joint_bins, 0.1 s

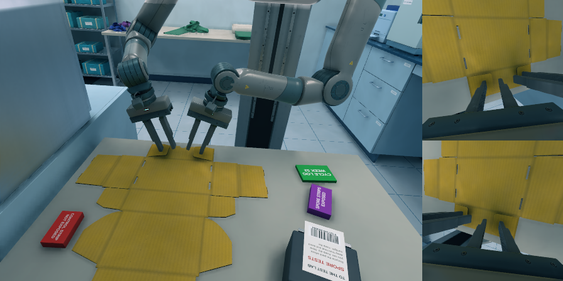R joints -2 40 -24 108 52 -82 14, 368 -278 30, -7 30 -95, 23 -92 -31, 35. L joints 12 -2 -62 94 13 -83 78, 346 -182 31, 8 -30 -95, 23 -92 31, 35. Torso joints 944. Base. Camera 954 46 488, -80 -23 -55, -30 95 4

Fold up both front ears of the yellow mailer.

129 131 129 133 126 125 131 70 129 128 128 133 127 117 130 68 128 128 128 128
